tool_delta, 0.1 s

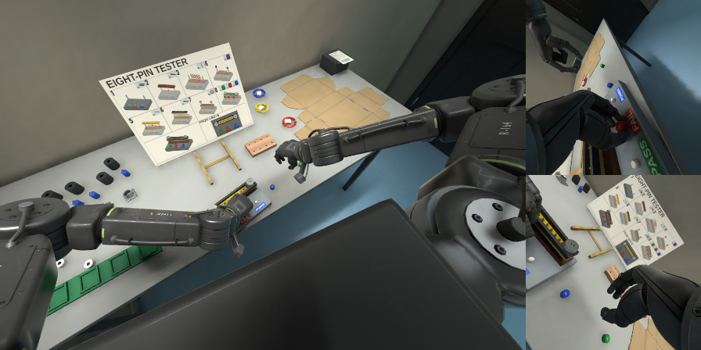R 76 516 349, 8 99 11, -73 -2 68, 23, tips 13 23 104, 20 59 105, 5 58 104, -8 34 55, -18 33 50. L -71 587 210, -22 95 20, -67 0 -75, 18, tips 13 -22 105, 21 -53 106, 5 -52 106, -8 -34 53, -18 -33 48. Base. Camera 1434, 0 86 51, 100 0 0

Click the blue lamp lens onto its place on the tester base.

R532508515497490482506t500496501i500502500m500502500r500500500l500500501 L500500499500500500513t500504500i499493500m500491500r500500501l500500501 B500500500
